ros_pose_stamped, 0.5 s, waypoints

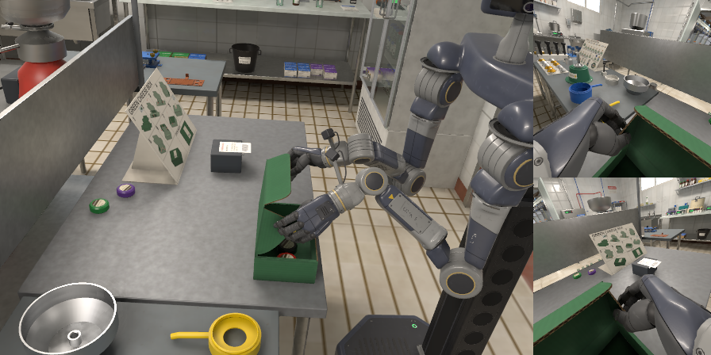R 513 -99 181, 69 25 -68, 42 -90 9, 0, tips 18 41 124, 21 57 126, 4 51 125, -12 48 121, -28 50 109. L 527 127 181, 65 -33 -68, -53 -84 -9, 0, tips 17 -39 124, 20 -55 126, 4 -49 124, -12 -47 120, -28 -49 109. Base. Camera 628 972 840, -6 -85 -53, -100 3 6
right_pose: {position: {x: 0.5133, y: -0.0986, z: 0.1811}, orientation: {x: -0.890, y: -0.217, z: -0.398, w: 0.045}}
right_gripper: {position: 0.0000}
right_thumb: {thumb_x: 0.0178, thumb_y: 0.0405, thumb_z: 0.1236}
right_index: {index_x: 0.0208, index_y: 0.0573, index_z: 0.1262}
right_middle: {middle_x: 0.0036, middle_y: 0.0509, middle_z: 0.1246}
right_ring: {ring_x: -0.0123, ring_y: 0.0475, ring_z: 0.1205}
right_little: {little_x: -0.0276, little_y: 0.0496, little_z: 0.1091}
left_pose: {position: {x: 0.5270, y: 0.1267, z: 0.1808}, orientation: {x: 0.875, y: -0.271, z: 0.396, w: 0.069}}
left_gripper: {position: 0.0000}
left_thumb: {thumb_x: 0.0172, thumb_y: -0.0389, thumb_z: 0.1236}
left_index: {index_x: 0.0200, index_y: -0.0549, index_z: 0.1260}
left_middle: {middle_x: 0.0038, middle_y: -0.0493, middle_z: 0.1245}
left_ring: {ring_x: -0.0125, ring_y: -0.0465, ring_z: 0.1204}
left_little: {little_x: -0.0278, little_y: -0.0491, little_z: 0.1092}
base: {forward: 0.0000, left: 0.0000, turn_left: 0.000}

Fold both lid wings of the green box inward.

right_pose: {position: {x: 0.4969, y: -0.0884, z: 0.1650}, orientation: {x: -0.865, y: -0.235, z: -0.443, w: 0.023}}
right_gripper: {position: 0.0005}
right_thumb: {thumb_x: 0.0148, thumb_y: 0.0565, thumb_z: 0.1166}
right_index: {index_x: 0.0198, index_y: 0.0430, index_z: 0.1207}
right_middle: {middle_x: 0.0043, middle_y: 0.0460, middle_z: 0.1221}
right_ring: {ring_x: -0.0124, ring_y: 0.0476, ring_z: 0.1206}
right_little: {little_x: -0.0277, little_y: 0.0495, little_z: 0.1091}
left_pose: {position: {x: 0.5100, y: 0.1189, z: 0.1643}, orientation: {x: 0.849, y: -0.286, z: 0.442, w: 0.051}}
left_thumb: {thumb_x: 0.0143, thumb_y: -0.0569, thumb_z: 0.1173}
left_index: {index_x: 0.0199, index_y: -0.0413, index_z: 0.1210}
left_middle: {middle_x: 0.0043, middle_y: -0.0457, middle_z: 0.1232}
left_ring: {ring_x: -0.0117, ring_y: -0.0458, ring_z: 0.1207}
base: {forward: 0.0001, left: -0.0002, turn_left: 0.000}
